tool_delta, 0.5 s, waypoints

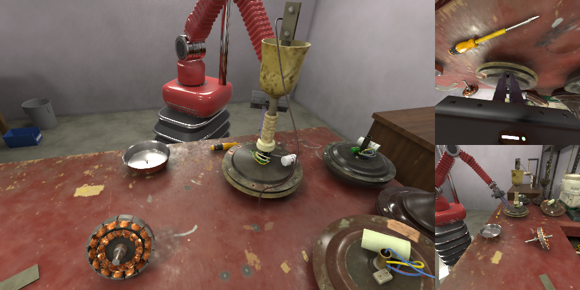R 173 404 627, -16 68 -72, 98 1 -20, 9. Camera 479, 2 57 82, 100 -4 0

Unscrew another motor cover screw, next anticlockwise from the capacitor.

R492580512524504524491
